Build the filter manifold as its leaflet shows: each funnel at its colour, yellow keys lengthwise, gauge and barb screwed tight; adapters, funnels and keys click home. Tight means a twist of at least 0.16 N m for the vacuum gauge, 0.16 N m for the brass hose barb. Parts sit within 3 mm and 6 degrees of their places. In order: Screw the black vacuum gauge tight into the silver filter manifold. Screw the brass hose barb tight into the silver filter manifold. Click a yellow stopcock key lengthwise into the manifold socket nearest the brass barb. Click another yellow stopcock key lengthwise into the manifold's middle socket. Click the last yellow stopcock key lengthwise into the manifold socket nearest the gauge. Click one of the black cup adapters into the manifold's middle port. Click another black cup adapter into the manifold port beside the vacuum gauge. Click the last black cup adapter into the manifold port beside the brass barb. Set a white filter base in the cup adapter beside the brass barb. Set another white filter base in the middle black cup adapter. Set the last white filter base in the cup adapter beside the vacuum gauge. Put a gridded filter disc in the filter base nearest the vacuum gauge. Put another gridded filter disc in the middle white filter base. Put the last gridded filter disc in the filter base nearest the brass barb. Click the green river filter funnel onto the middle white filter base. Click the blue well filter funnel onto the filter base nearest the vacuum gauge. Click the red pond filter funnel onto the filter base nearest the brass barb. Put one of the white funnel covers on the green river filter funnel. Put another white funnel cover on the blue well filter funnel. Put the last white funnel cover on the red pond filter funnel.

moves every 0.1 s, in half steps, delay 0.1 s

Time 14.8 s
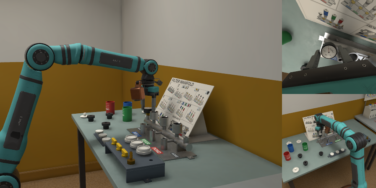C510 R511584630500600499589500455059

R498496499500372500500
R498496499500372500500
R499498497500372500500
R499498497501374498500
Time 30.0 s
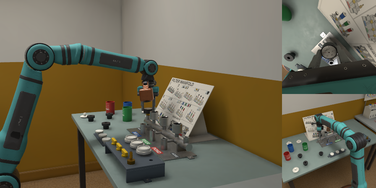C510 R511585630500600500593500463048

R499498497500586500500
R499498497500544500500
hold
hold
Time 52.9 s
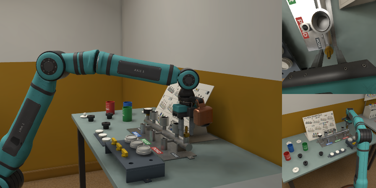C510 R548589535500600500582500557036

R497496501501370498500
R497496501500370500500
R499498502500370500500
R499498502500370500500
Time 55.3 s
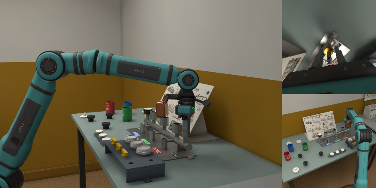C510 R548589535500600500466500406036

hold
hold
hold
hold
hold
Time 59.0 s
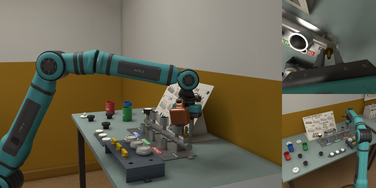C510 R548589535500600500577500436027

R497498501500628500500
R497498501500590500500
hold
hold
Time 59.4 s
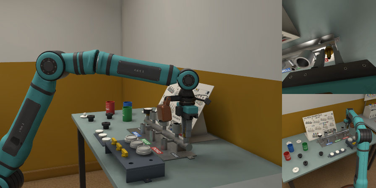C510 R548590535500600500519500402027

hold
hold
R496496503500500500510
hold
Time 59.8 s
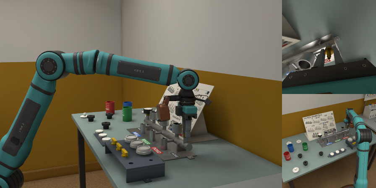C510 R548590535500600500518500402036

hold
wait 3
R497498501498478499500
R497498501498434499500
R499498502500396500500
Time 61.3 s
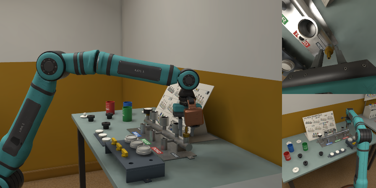C510 R548590535500600500598500521037

R497496501500370500500
R499496502498370499500
R499496502500370500500
R499496502501370498500
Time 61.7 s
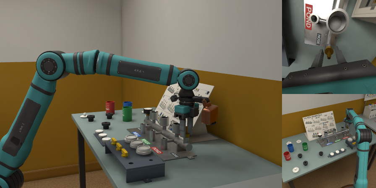C510 R548589535500600500554500584037

R497498501501370498500
R497498501501370498500
R497496501500370500500
R497496501500370500500
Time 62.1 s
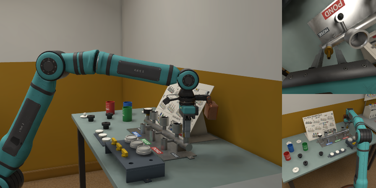C510 R548590535500600500468500595037

R497496501500370500500
R497498501500370500500
R497498501500370500500
R499498502500370500500
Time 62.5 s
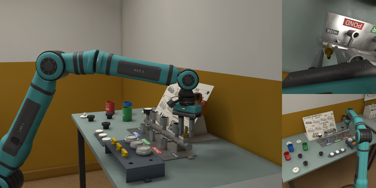C510 R548590535500600500415500552037

R497496501500370500500
R497496501500370500500
R497496501500370500500
R499496502500370500500
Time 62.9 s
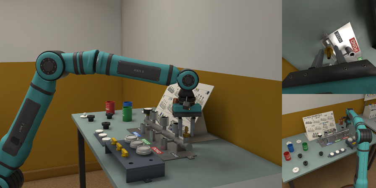C510 R548590535500600500403500475037

R499496502500370500500
R499498502499382502500
R497498501499404502500
R496498503500436500500
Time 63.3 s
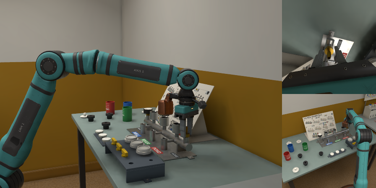C510 R548590535500600500452500412037

R496496503500466500500
hold
hold
hold
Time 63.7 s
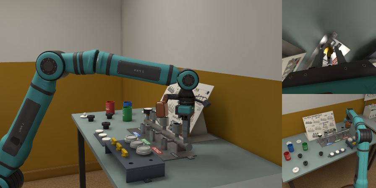C510 R548589535500600500466500406037

R497498501500500500485
hold
hold
hold
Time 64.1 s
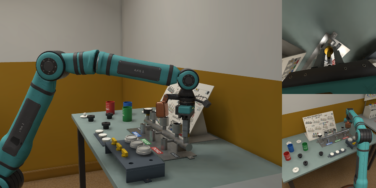C510 R548590535500600500466500406027

R499498502500502500492
hold
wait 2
R499498502498544499500
R499498502498590499500
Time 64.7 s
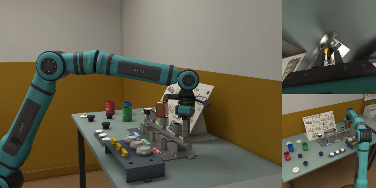C510 R548590535500600500461500408027

R499498502500626500500
R499498502500634500500
R497498501500636500500
R497498501500636500500
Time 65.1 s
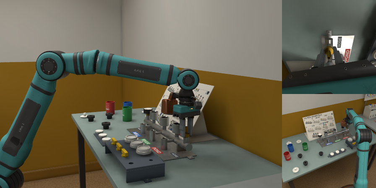C510 R548590535500600500407500463027

R497498501500634500500
R497498501500634500500
R497498501500634500500
R497498501500636500500
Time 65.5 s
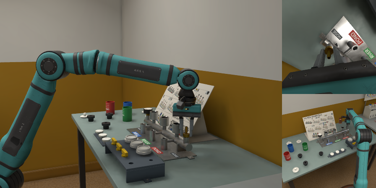C510 R548590535500600500409500542027

R497498501500636500500
R497498501500634500500
R497498501500634500500
R496498503500634500500
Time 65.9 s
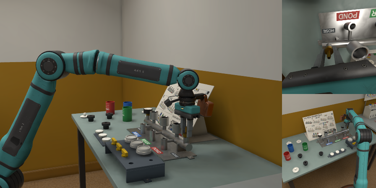C510 R548590535500600500469500595027

R496498503500636500500
R496498503500634500500
R496498503500634500500
R496498503500634500500
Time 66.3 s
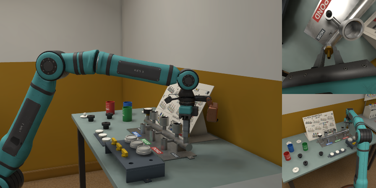C510 R548590535500600500549500587027

R496498503502636501500
R496498503502636501500
R496498503500634500500
R496498503500634500500
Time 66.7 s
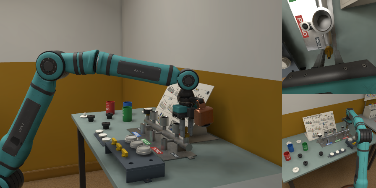C510 R548590535500600500597500523027

R496498503500634500500
R498498504500634500500
R498498504500634500500
R498498504500634500500
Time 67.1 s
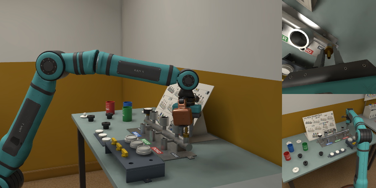C510 R548590535500600500583500445027

R498498504500636500500
R498498504500628500500
R499498502500590500500
hold
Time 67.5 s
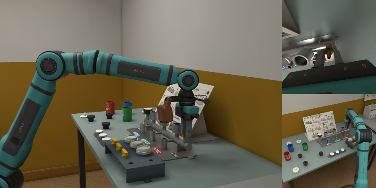C510 R548590535500600500523500403027

hold
hold
hold
R499498502500500500510
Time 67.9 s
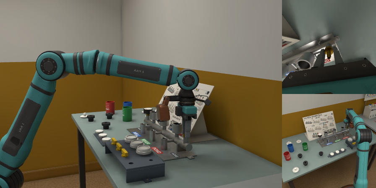C510 R548590535500600500518500402027

hold
R499496502
hold
hold
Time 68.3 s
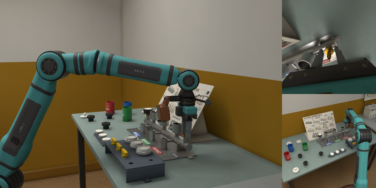C510 R548590535500600500517500402037

hold
R496498503500476500500
R496498503501434498500
R497498501501394498500
R497496501500376500500
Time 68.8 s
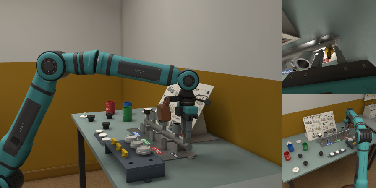C510 R548590535500600500539500408037

R497496501498370499500
R499496502498370499500
R499496502500370500500
R497496501500370500500
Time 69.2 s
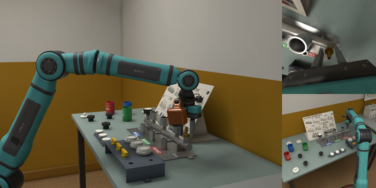C510 R548590535500600500593500462037

R497498501500370500500
R497498501501370498500
R497496501501370498500
R497496501501370498500
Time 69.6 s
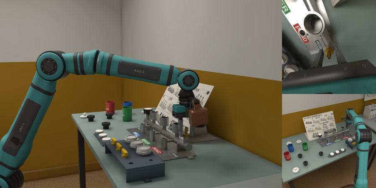C510 R548590535500600500587500549037

R497496501500370500500
R497496501500370500500
R499498502500370500500
R499498502501370498500
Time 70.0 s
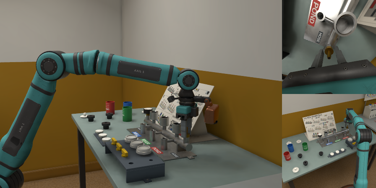C510 R548590535499600500536500593037

R497498501501370498500
R497496501501370498500
R497496501500370500500
R499496502500370500500
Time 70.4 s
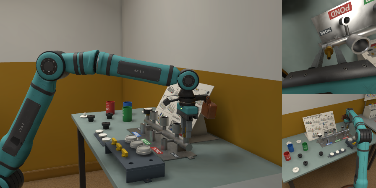C510 R548590535500600500458500591037

R499498502500370500500
R497496501500370500500
R497496501500370500500
R497496501500370500500
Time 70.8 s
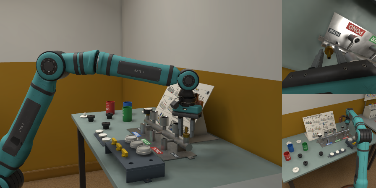C510 R548590535500600500406500534037

R499498502500370500500
R497498501500370500500
R496496503500370500500
R496496503500370500500
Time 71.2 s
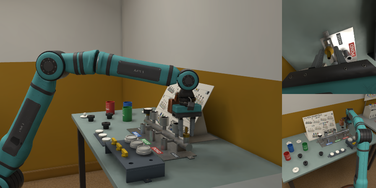C510 R548590535500600500410500457037

R499496502500382500500
R499498502500404500500
R497498501499436502500
R497496501499466502500
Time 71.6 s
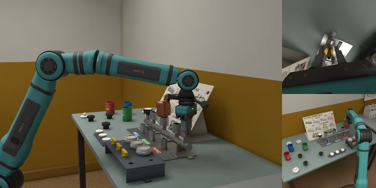C510 R548590535500600500457500410037

hold
hold
hold
R497498501499500497485
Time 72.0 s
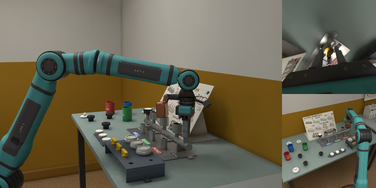C510 R548590535499600500466500406037

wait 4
R496496503500500500492
hold
hold
R497496501500544500500
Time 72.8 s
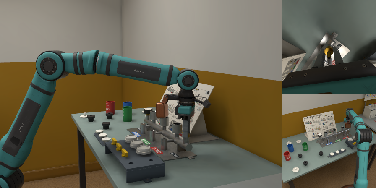C510 R548590535500600500466500406027

R497496501500586500500
R497496501500620500500
R497496501500626500500
R496496503500626500500
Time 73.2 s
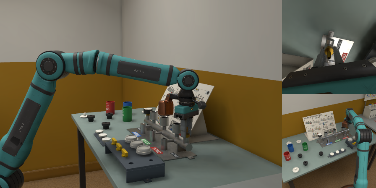C510 R548590535500600500419500441027

R496496503500626500500
R496496503500626500500
R496496503500626500500
R497496501500626500500
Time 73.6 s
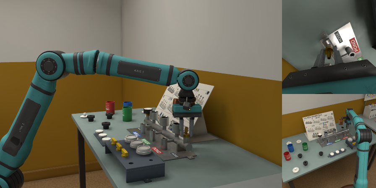C510 R548590535500600500401500514027

R497496501500626500500
R497496501500628500500
R496496503500628500500
R496496503500626500500
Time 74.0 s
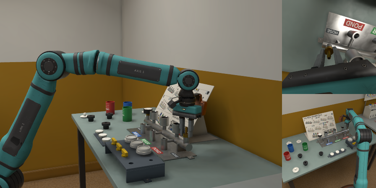C510 R548590535500600500439500579027

R496496503500626500500
R496496503500626500500
R497496501500626500500
R497496501500626500500
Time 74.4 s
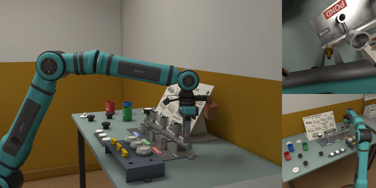C510 R548590535500600500512500599027

R497496501500626500500
R497496501500628500500
R496496503500628500500
R496496503500626500500
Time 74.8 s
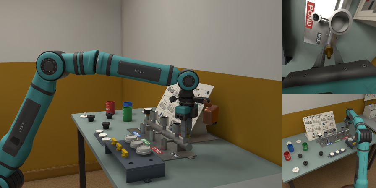C510 R548590535500600500584500555027

R496496503500626500500
R497496501500626500500
R497496501500624500500
R497496501500610500500
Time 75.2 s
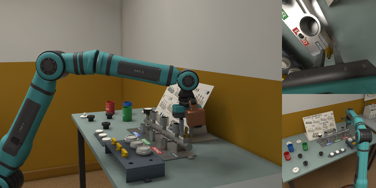C510 R548590535500600500600500491027

R497496501500594500500
R496496503500572500500
R496496503500552500500
R496496503500530500500
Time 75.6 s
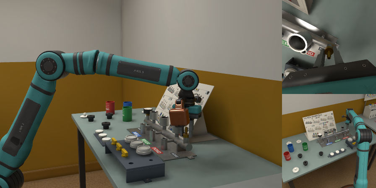C510 R548590535500600500583500444027

hold
R497496501500506500500
hold
hold
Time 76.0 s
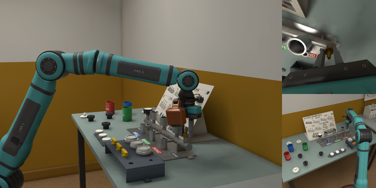C510 R548590535500600500581500441027

R497496501500500500517
hold
hold
hold
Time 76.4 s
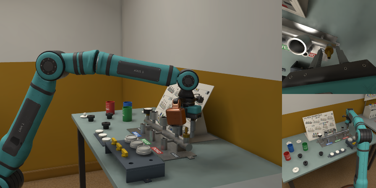C510 R548590535500600500581500441044

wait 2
R496468500
R490438497500498500500
R473418487500490500500
R452428476500478500500
R427454462500466500500
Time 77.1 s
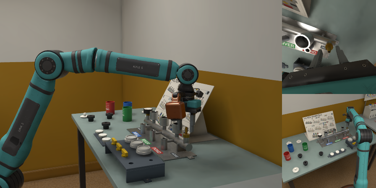C510 R546581533500600500582500443044

R411480454500460500500
R401498448498456499500
R397506446498454499500
R396510445500452500500
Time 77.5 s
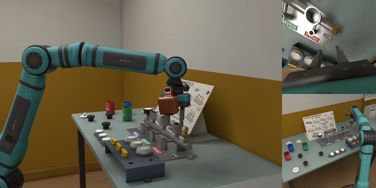C510 R531577525500600500594500465044

R397508446500452500500
R397508446499452502500
R397508446497454501500
R396510445497454501500
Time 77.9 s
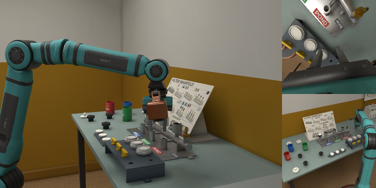C510 R513579515500600501600500494044

R396510445500454500500
R399510447500454500500
R404514450500456500500
R424524460498464499500
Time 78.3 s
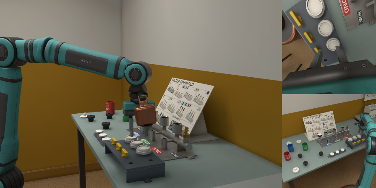C510 R495582505500600501598500522044

R445532472498476499500
R471526486499488502500
hold
hold
